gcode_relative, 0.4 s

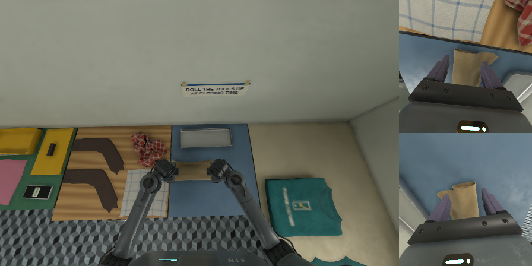R 302 -81 70, 0 0 -100, -100 -1 0, 72. L 301 148 69, 0 0 -100, 100 1 0, 72. Base. Head 0 69. Camera 216 0 919, 36 0 -93, 0 -100 0

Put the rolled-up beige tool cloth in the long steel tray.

T1 G91 G1 X-0.1 Y-0.1 Z-10.0
T2 G91 G1 X-0.1 Y0.1 Z-10.0
